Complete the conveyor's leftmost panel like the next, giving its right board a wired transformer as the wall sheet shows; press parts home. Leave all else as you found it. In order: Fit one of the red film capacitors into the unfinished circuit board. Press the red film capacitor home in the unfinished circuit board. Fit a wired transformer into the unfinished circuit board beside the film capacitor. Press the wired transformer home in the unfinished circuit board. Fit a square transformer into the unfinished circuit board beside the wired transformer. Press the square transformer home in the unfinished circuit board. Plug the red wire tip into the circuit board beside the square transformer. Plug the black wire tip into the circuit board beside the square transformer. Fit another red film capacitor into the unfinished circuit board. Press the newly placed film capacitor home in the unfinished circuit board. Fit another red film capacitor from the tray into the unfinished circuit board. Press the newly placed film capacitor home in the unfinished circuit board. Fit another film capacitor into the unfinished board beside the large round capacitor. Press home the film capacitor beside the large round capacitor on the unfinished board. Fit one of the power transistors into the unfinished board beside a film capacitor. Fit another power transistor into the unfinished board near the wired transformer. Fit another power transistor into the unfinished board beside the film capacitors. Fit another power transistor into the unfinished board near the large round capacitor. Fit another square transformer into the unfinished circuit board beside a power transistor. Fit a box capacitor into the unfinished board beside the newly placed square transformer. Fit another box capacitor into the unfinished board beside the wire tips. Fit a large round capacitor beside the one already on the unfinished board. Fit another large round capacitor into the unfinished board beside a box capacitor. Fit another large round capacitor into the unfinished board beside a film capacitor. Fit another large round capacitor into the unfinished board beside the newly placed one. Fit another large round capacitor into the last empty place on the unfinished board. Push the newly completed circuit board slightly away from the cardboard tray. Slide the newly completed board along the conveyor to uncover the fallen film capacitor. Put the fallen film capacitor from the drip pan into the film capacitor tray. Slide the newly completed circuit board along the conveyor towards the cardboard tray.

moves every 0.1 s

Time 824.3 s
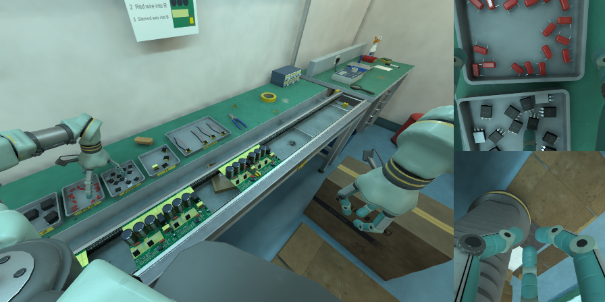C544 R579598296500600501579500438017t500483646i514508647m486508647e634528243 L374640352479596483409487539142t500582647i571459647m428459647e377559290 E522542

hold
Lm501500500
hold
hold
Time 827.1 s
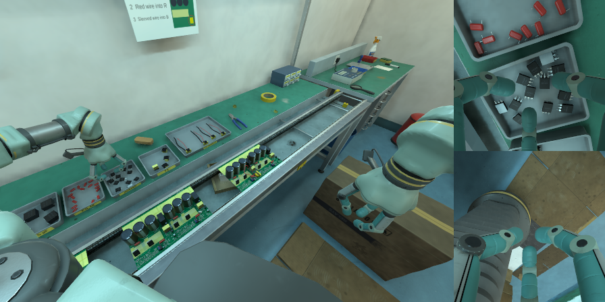C544 R579598296500600501579501438017t500483646i514508647m486508647e634528243 L384635356490599492422497563039t500534636i521488632m479488633e376558288 E522542

L511503501501508496500t500491495i496502500m504502500
L511503501501508496500t500493498m502501500
L511503501502508496500t500495499
L511503501503508496500t500495500
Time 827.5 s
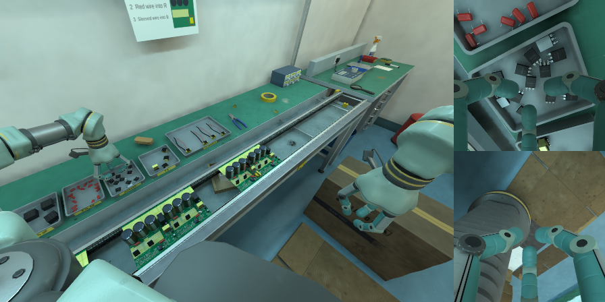C544 R579598296500600501579501438017t500483646i514508647m486508647e634528243 L388636358494600495428499570030t500526633i518489632m481489633e376558288 E522542

L511503501502508496500
L511503501502508496500t500495499i496502498m504503498
L511502501502508497500t500498500i500501500m500501500
L509502500502507497500i501500500
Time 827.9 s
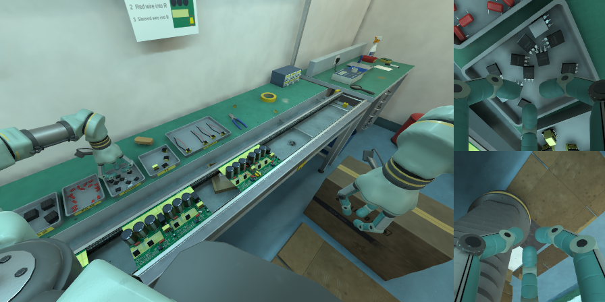C544 R579598296500600501579501438017t500483646i514508647m486508647e634528243 L392638359498600498437500578023t500521632i517490632m483491632e376558288 E522542

L508502500502505498500i502499501
Lm499499500
hold
hold
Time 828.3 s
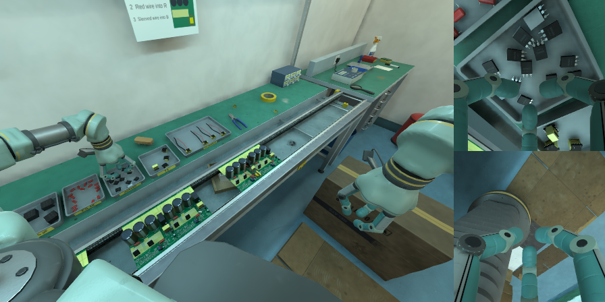C544 R579598296500600501579501438017t500483646i514508647m486508647e634528243 L393638360500600500440500580026t500521633i518490632m482490633e376558288 E522542

hold
hold
hold
L500500497
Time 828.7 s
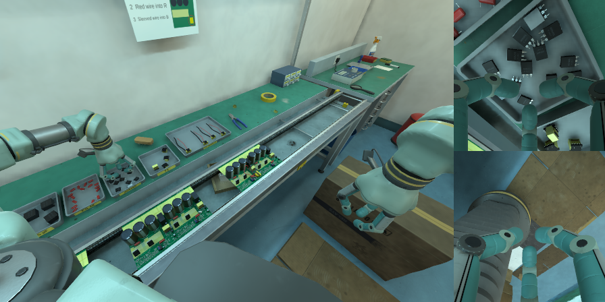C544 R579598296500600501579501438017t500483646i514508647m486508647e634528243 L393638360500600500439500580026t500521633i518490632m482490632e376558288 E522542

hold
L500500497
hold
hold
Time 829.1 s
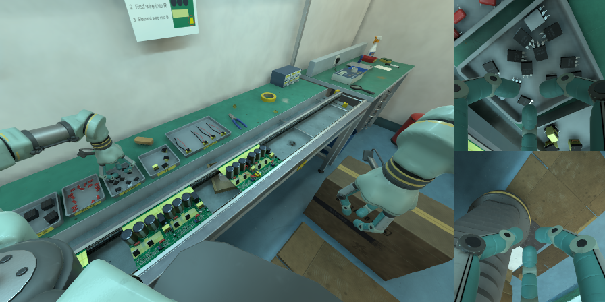C544 R579598296500600501579501438017t500483646i514508647m486508647e634528243 L393638360500600500439500580026t500521633i518490632m482490632e376558288 E522542

L500510496500499500500
L500520495500497500500
L500525495500497500500
L500523496500497500500
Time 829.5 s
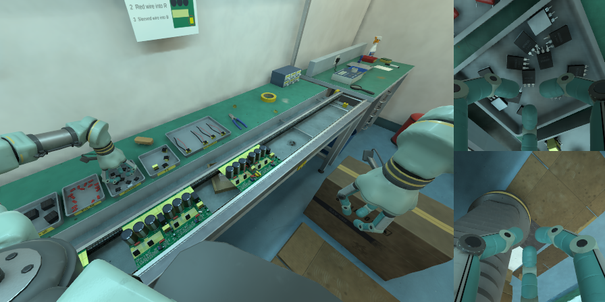C544 R579598296500600501579501438017t500483646i514508647m486508647e634528243 L393645359500600500437500578026t500521633i518490632m482490632e376560289 E522542

L500517496
L500512496
L501508496
L501506497
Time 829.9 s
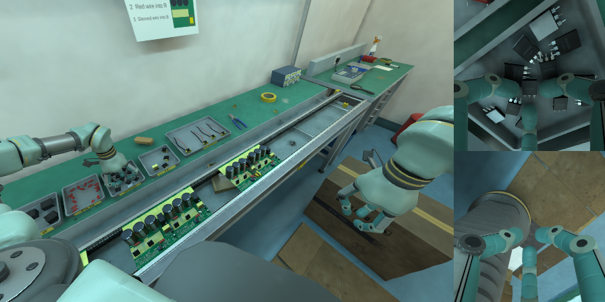C544 R579598296500600501579500438017t500483646i514508647m486508647e634528243 L393649359500600500436500577026t500521633i518490632m482490632e377561290 E522542

hold
hold
hold
hold
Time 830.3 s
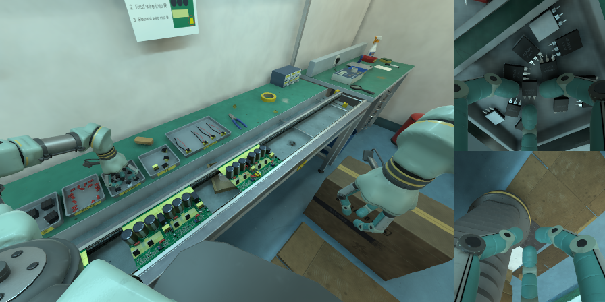C544 R579598296500600501579501438017t500483646i514508647m486508647e633528243 L393650359500600500436500577026t500521633i518489632m482490632e377561290 E522542

L501501497t500501500
Lt500495500i496502500m504502500
hold
Li496502500m504502500
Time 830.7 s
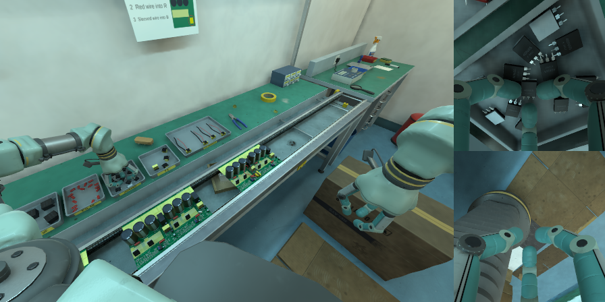C544 R579598296500600501579501438017t500483646i514508647m486508647e633528243 L393650359500600500436500577019t500517632i515491632m485491632e377561290 E522542

Lt500496500i496502500m504502500
Lt500502500i501500500m504502500
Lm504502500
L501502497t500502500i501500500m504502500
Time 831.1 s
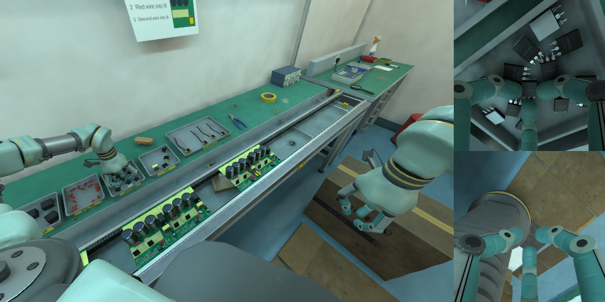C543 R579598296500600501579501438017t500483646i514508647m486508647e633528243 L393650359500600500436500577016t500517632i515491632m489493632e377561290 E522542

Lm504502500
Lm504502500
Li499500500m500501500
L500500497t500498499i497502498m502501498
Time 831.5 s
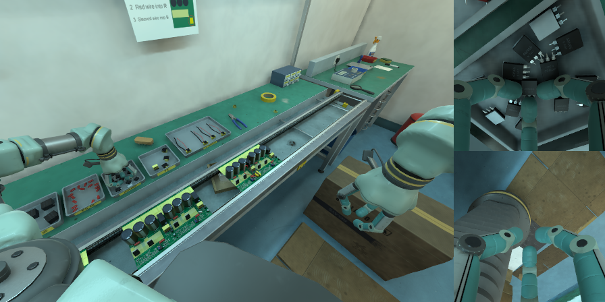C543 R579598297500600501579501438017t500483646i514508647m486508647e633528243 L393650359500600500436500577014t500518632i515491632m492495632e377561290 E522542

Lt500497498i496503497m502502497
L500501498t500496499i495503498m503502498
Lt500496499i495503498m503502498
L501500497m504502498
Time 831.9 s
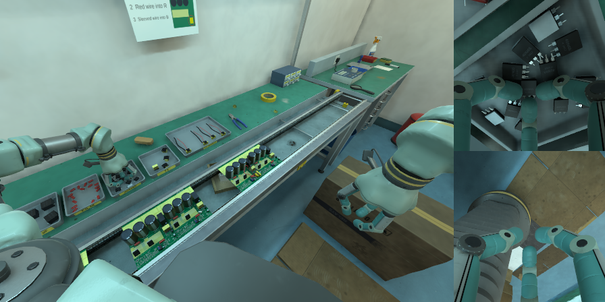C544 R579598296500600501579501438017t500483646i514508647m486508647e633528243 L392650359500600500436500577012t500516632i514491632m492495632e377561290 E522542

Lt500496498i495504497m504502497
L501501497
hold
R500500499501499501500 L501499497
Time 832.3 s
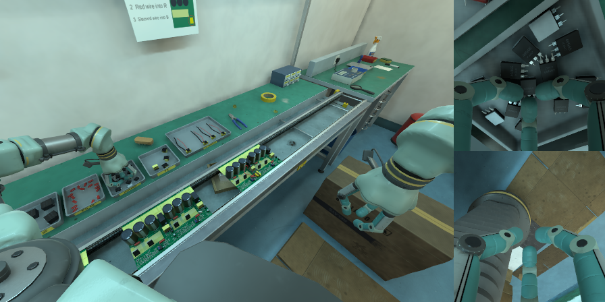C544 R579598296500600501579501438017t500483646i514508647m486508647e633528243 L393650359500600500436500577010t500516632i513491631m493496631e377561290 E522542

R498497500501499503500 L501495497
R497494500502498505500 L501488497
R496493501502498506500 L501481498i498504498m502501498
R496493501503498506500 L502476498
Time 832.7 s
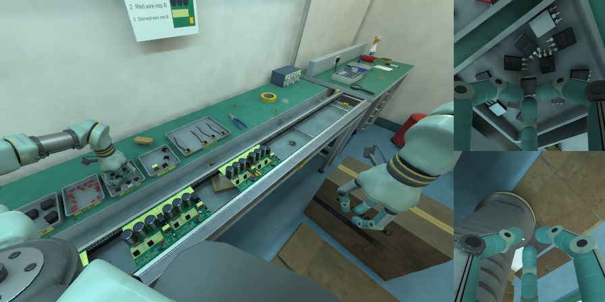C544 R577596297494600503580507440017t500483646i514508647m486508647e635529241 L393645359500600500436500577010t500516632i513492631m493496631e376560289 E522542

R496494501503498506500 L502474497
R496494501503498506500 L511472494
R495494501502497506500 L525469490
R496493502502497506500 L539467487500502500500
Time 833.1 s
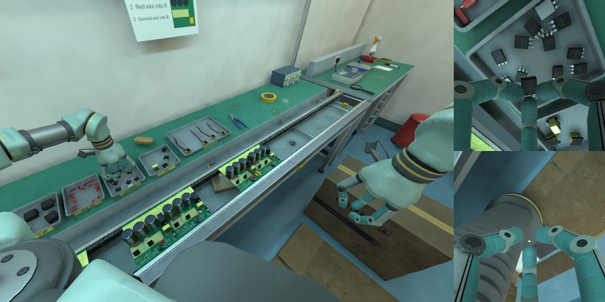C544 R575593299486599506581515443017t500483646i514508647m486508647e636530240 L398634357500600500437500577010t500516632i513492631m493496631e375558287 E522542

R496493502503498506500 L546469485500506499500
R496494502503498505500 L547474485499513497500
R495494501503498505500 L545480485498523495500
R495494501503498506500 L542483486498530494500
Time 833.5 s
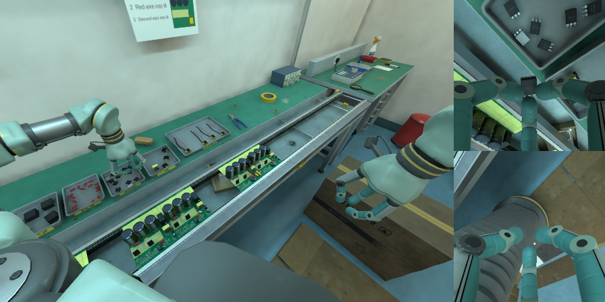C543 R573590300479597509581522446017t500483646i514508647m486508647e637531239 L415625353504600499453503588010t500516632i513492631m493496631e375557288 E522542

R495493501503498506500 L541485487499533493500
R496493502503498506500 L541485487500533492500
R496494501503497506500 L541485487500533491500t500496497i498503499m501501499
R496494501503498506500 L541485486501533491500
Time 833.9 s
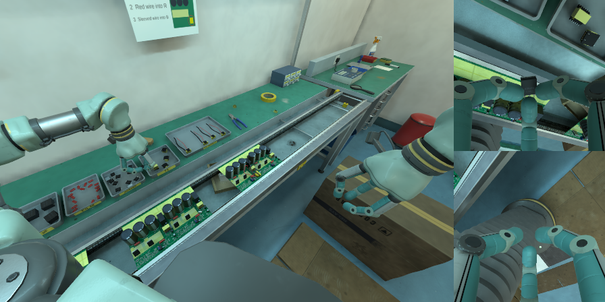C544 R571588302473595512581529449017t500483646i514508647m486508647e638533237 L428620349511599496489505599010t500516632i513492631m493496631e377557291 E522542

R495494501503498506500 L541486486502533491500
R495493502503498505500 L541486486503533491500
R495493501503498505500 L541485486503533491500
R496494502503498505500 L541485486504533491500e519499526
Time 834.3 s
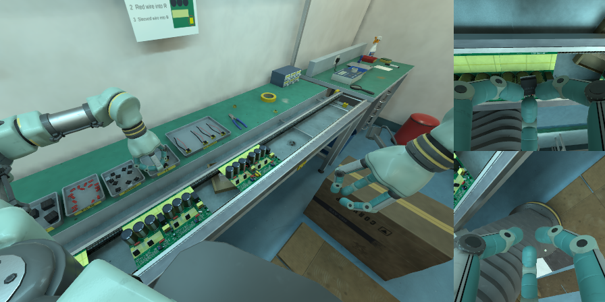C543 R568585303465593515580537453017t500483646i514508647m486508647e639534236 L445613344521597492537500593010t500516632i513492631m493496631e380557296 E522542

R496494502503498506500 L541485486505533490500
R496493501503498506500 L541485487506532490500
R495494501503498506500 L542486487506532489500
R495494501504498506500 L542485486506532489500
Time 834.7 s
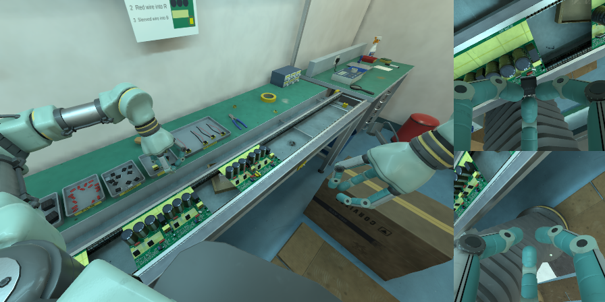C543 R566582305458589517578545456017t500483646i514508647m486508647e639536235 L460608340529595488571487569010t500516632i513492631m493496631e385556302 E522542

R495494501504498506500 L541485486507531489500
R496493502504498505500 L541485486508531489500
R495493501503498505500 L541486486509531489500
R495494501503498505500 L542486486510531488500
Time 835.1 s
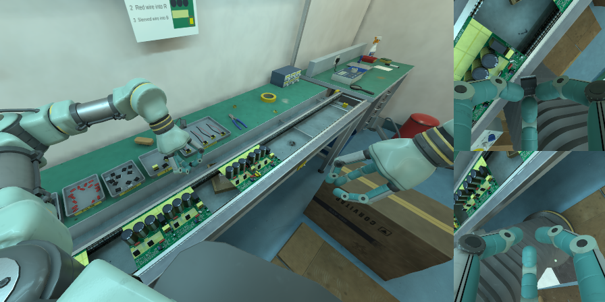C543 R564580306452585520576552460017t500483646i514508647m486508647e640538234 L475603336537592485589470534010t500516632i513492631m493496631e391556308 E522542

R495494502503498506500 L542485486510530488500
R496493502504498506500 L542485486511530488500e524500521
R496493502504498506500 L542485486511529487500t500495496i499504499m501501500
R496493501504498506500 L542486486512529487500
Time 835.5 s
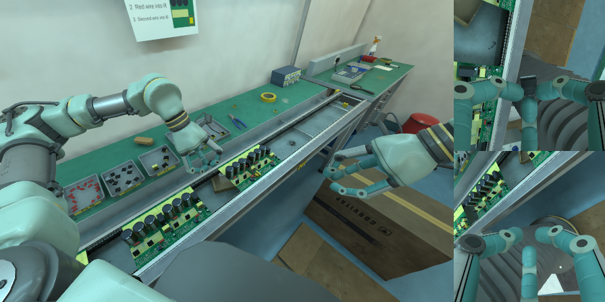C544 R562576307445581522573559465017t500483646i514508647m486508647e640540234 L490596331545588482588454493010t500516632i513492631m493496631e398555315 E522542

R495493501503498505500 L541485485512529487500
R495494501504498505500 L541486485513529487500
R495494501504498505500 L542486486514528486500
R496495501503498505500 L534489488512522489500
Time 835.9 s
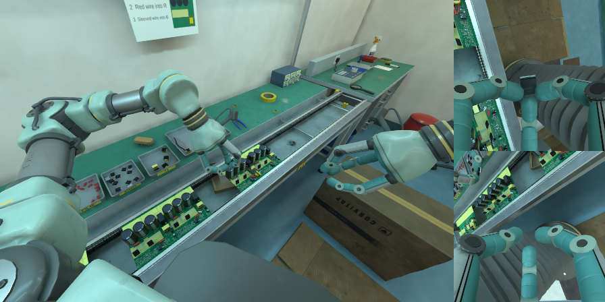C544 R559574309440576524570565469017t500483646i514508647m486508647e641542234 L505591327552583479570445454010t500516632i513492631m493496631e407555321 E522542

L520493492507512493500
L507498495502504498500
L502500497
hold
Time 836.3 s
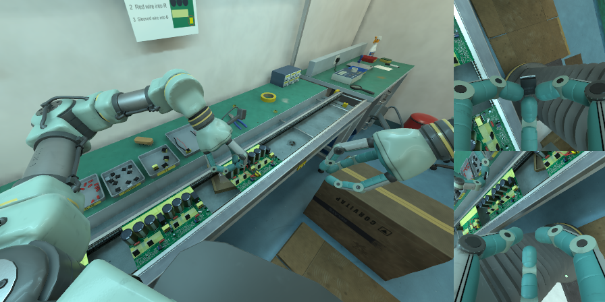C544 R559573309438575524569566470017t500483646i514508647m486508647e641542234 L508590326553582478564444448010t500516632i513492631m493496631e411556323 E522542

hold
hold
R501501497
R500501496 L502501497
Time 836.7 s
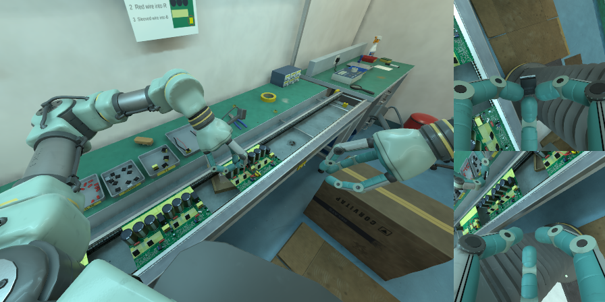C544 R559573309438575524569566470017t500483646i514508647m486508647e641542234 L508590326553582478564444448010t500516632i513492631m493496631e411556323 E522542

hold
R500501497
hold
hold
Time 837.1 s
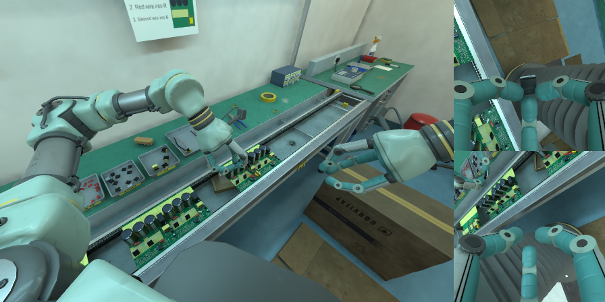C544 R558573309438575524569566470017t500483646i514508647m486508647e641542234 L508590326553582478564444448010t500516632i513492631m493496631e411556323 E522542

R498499499502500502500 L517495493506510495500
R496498501503499504500 L531490489512519490500
R494499502503499504500 L542486486516526487500
R494501502502499503500 L543486486517526486500
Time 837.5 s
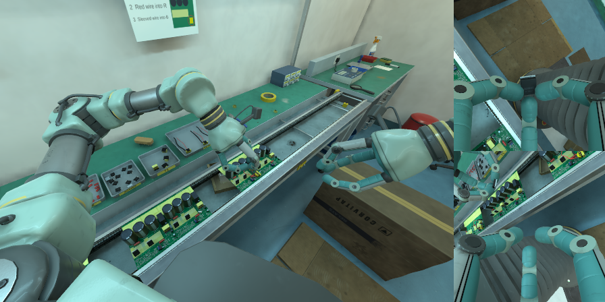C544 R556572310435572526566570473017t500483646i514508647m486508647e641544234 L519586323558578477543447427010t500516632i513492631m493496631e417556326 E522542

R492503501 L542485485517526485500
R492506501 L541487485518525485500
R493509501501500501500 L542493484516522486500
R494509501 L542502484514518489500
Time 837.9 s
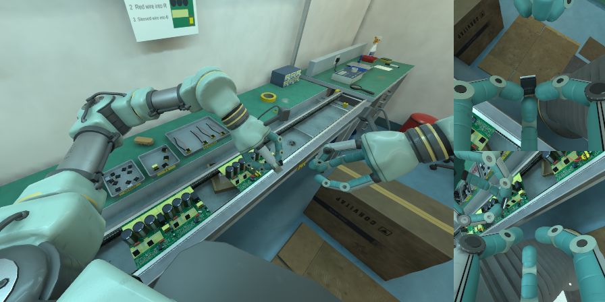C544 R553574311434571526566571474017t500483646i514508647m486508647e640545237 L534582319564572474508460409010t500516632i513492631m493496631e429557331 E522542

R495508501 L536512485509511493500
R496505500 L527517487
R497504499 L515514491
R499502498
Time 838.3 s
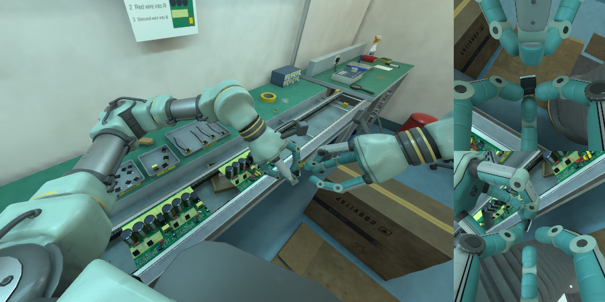C544 R552576312434571526565571474017t500483646i514508647m486508647e639546238 L543586315565571473500465406010t500516632i513492631m493496631e438560333 E522542

hold
hold
B499500501
L502501497 B496499508
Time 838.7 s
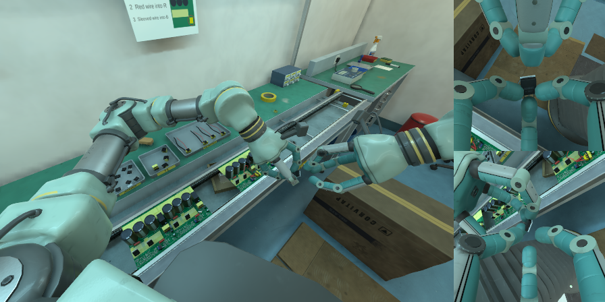C544 R552576311434571526565571474017t500483646i514508647m486508647e639546238 L543587315566571474500465406010t500516632i513492631m493496631e438561333 E522542

B489497521
B481495536
B473493548
B464490558
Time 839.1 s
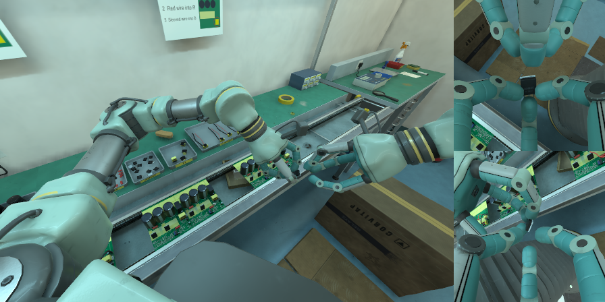C543 R552576313434571527566571474017t500483646i514508647m486508647e641546241 L543586317566571474500465406010t500516632i513492631m493496631e440561336 E522542

B456487568
B449482577
L514506504 B448480575
R513506507499500501500 L511505506 B452481569
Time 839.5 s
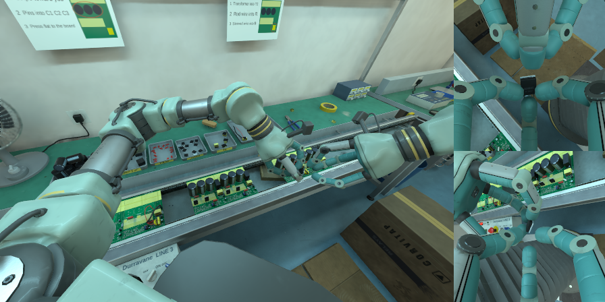C542 R558576319434570527566571474017t500483646i514508647m486508647e647550250 L549587323565571474500466406010t500516632i513492631m493496631e453563349 E522542

B460486565
B469490562
B477494553
B484497540
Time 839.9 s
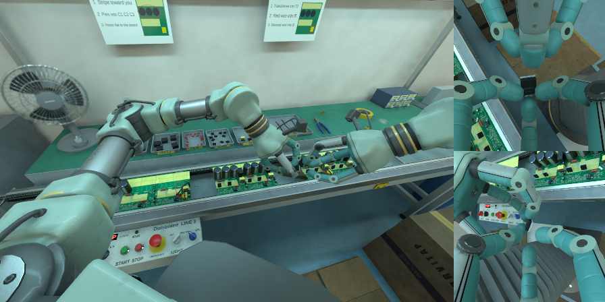C542 R556577323434571526566571474017t500483646i514508647m486508647e642550255 L547587327565571474501465406010t500516632i513492631m493496631e446564345 E522542

B491499525
B497500511
B500503510
B499509520
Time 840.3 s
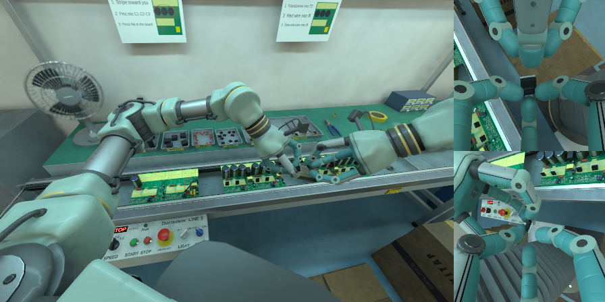C542 R556577322434570526565571474017t500483646i514508647m486508647e642550252 L547587326565571474501465406010t500516632i513492631m493496631e447564345 E522542

B498516536
B497523549
B496528560
B495531569
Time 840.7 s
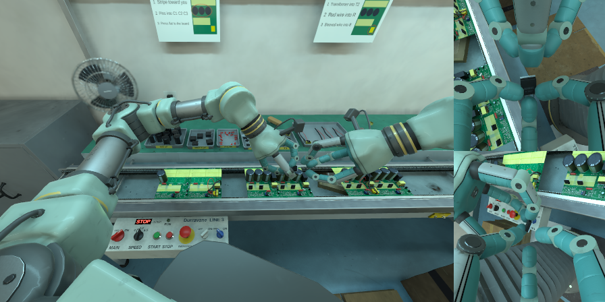C542 R554577321434571526566571474017t500483646i514508647m486508647e642548248 L545588324566571474501465406010t500516632i513492631m493496631e446563342 E522542

B495533574
B496534575
B496534574
B495531570
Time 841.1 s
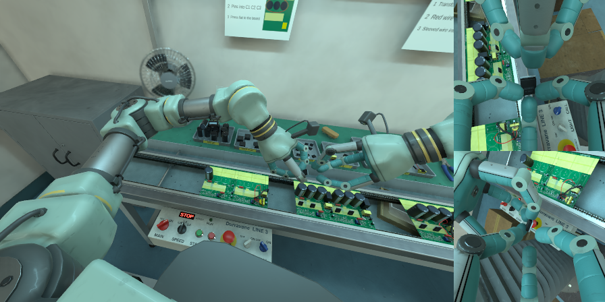C543 R559576314434571526566571474017t500483646i514508647m486508647e650548235 L551586318566571474500465406010t500516632i513492631m493496631e457560337 E522542

B495528564
B496524554
B498519543
B499513529
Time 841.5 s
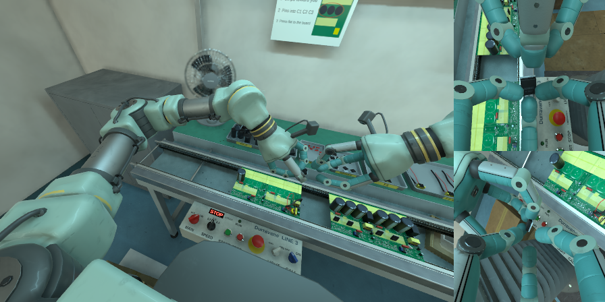C543 R559576315435571526566570474017t500483646i514508647m486508647e650548238 L551586319566570474500465406010t500516632i513492631m493496631e456560337 E522542

B500507513
hold
hold
hold
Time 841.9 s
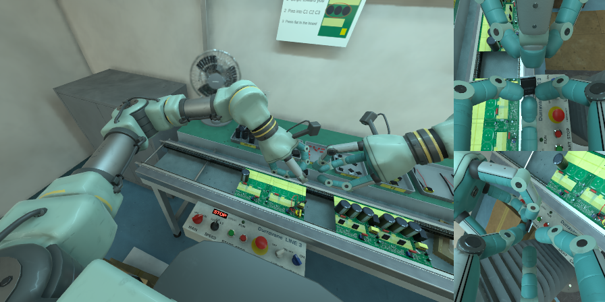C543 R559576315434570526565571474017t500483646i514508647m486508647e648548240 L551586319565571474500465406010t500516632i513492631m493496631e452560338 E522542

L499502501
hold
hold
Lt500496497i499503500m500502500
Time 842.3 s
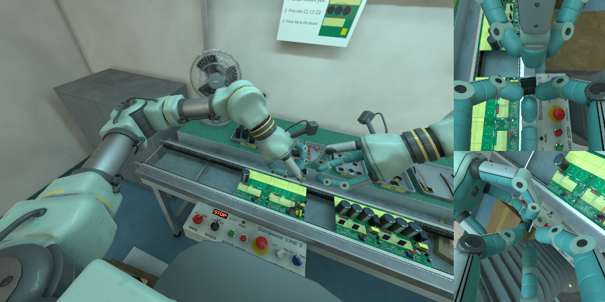C543 R559576315434571526566571474017t500483646i514508647m486508647e648548240 L550586319566571474500465406010t500516632i513492631m493496631e452560337 E522542

hold
hold
hold
hold
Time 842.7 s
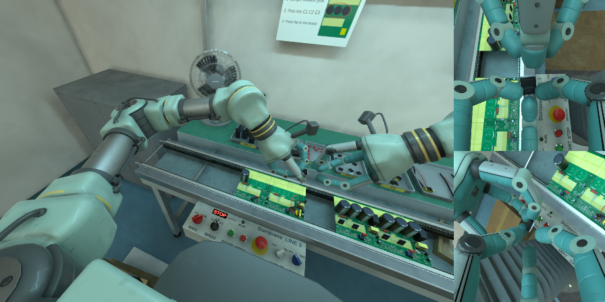C543 R559576315434571526566571474017t500483646i514508647m486508647e648548240 L550586319566571474500465406011t500516632i514492632m493496632e452560337 E522542

R503518508 L503518508
R507536518 L507537518
R509551526 L509551525
R510552530 L510552528
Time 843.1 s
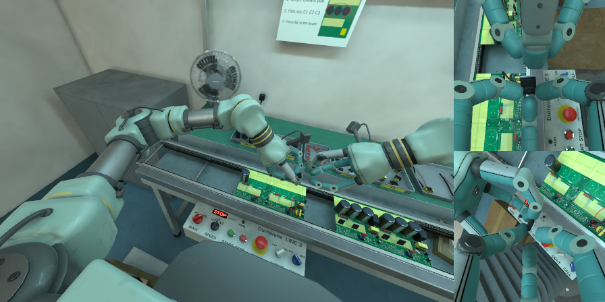C543 R561589322434571526566571474017t500483646i514508647m486508647e647553244 L552599326565571474500465406011t500516632i514492632m493496632e452567337 E522542

R510552529 L509552527i498504498
R509551527 L508551527
R509551526 L508552526
R509551527 L508551527
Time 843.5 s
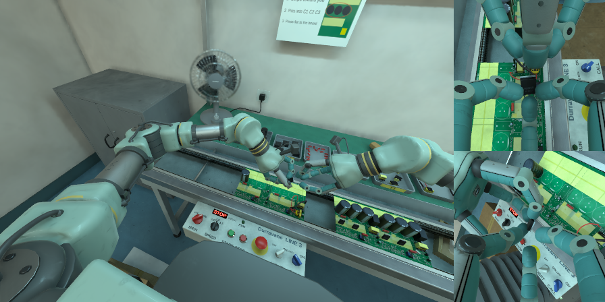C543 R563607332434571526566571474017t500483646i514508647m486508647e643564250 L555618336565571473500465406011t500516632i514492632m493496632e454577335 E522542

R509551528 L509552526
R509550527 L508550526
R508543523 L507543521
R506533517 L505532516
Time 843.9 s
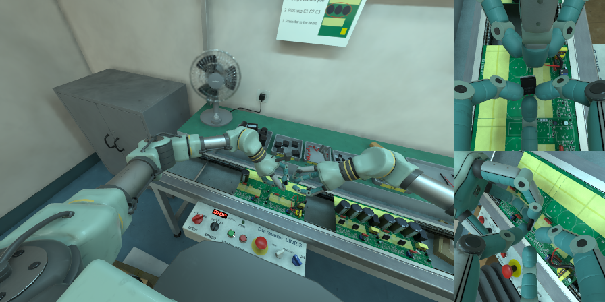C543 R566623341434571526566571474017t500483646i514508647m486508647e637574257 L557633345565571473500465406011t500516632i513492632m493496632e460585333 E522542

R504518509 L504518507
L502507502
R502502499
hold
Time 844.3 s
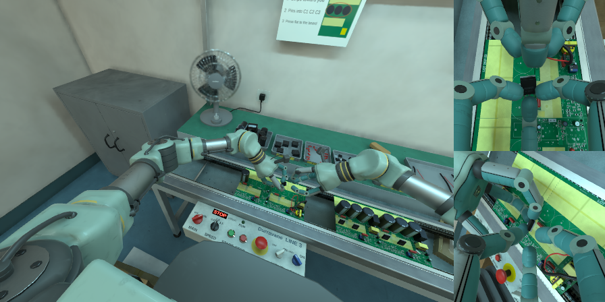C543 R566627343434571526566571474017t500483646i514508647m486508647e635576259 L558638348566571474500465406011t500516632i513492632m493496632e462587332 E522542

hold
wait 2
R501501501
hold
R501501501
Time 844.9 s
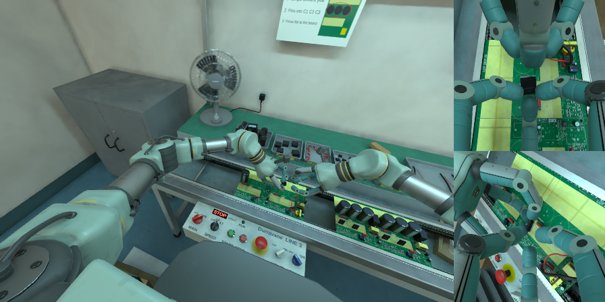C543 R566627344435571526566571474017t500483646i514508647m486508647e635576259 L558638348566571474500465406011t500516632i513492632m493496632e462587332 E522542

hold
hold
hold
R498510502500492502500
R494518505500486503500
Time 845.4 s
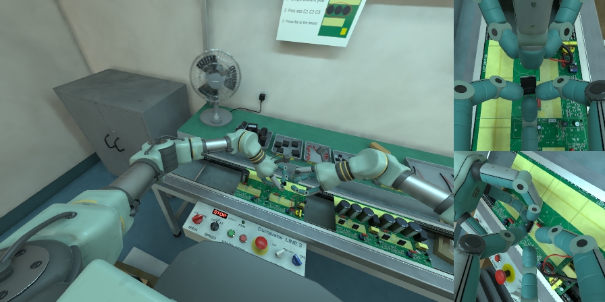C543 R566628344434571525566571475017t500483646i514508647m486508647e634577260 L558638348566571474500465406011t500516632i513492632m493496632e462587332 E522542

R490521506500487503500
R490516505500493501500
R491512502 L501501498
R493509500500499500500
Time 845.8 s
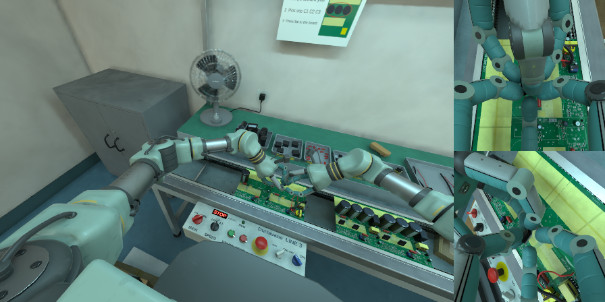C543 R562634346430569516567572483017t500483646i514508647m486508647e628581266 L558638347566571474500465406011t500516632i513492632m493496632e462587332 E522542

R497506500
hold
hold
R500502499t500503501i496498500m504497500
